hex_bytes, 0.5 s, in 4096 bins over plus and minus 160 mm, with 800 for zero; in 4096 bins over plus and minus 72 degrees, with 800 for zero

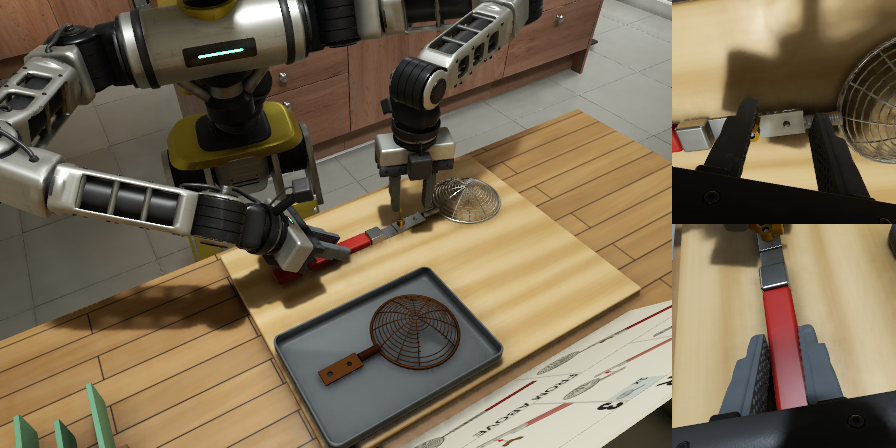R -28 576 559, 68 64 36, 48 -1 -88, 23. L 94 562 643, 0 100 0, 99 0 13, 40. Base. Camera 1468, -3 69 73, 100 5 0

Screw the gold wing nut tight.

800800800800800800FF76738E08038037FF68DA27800800800
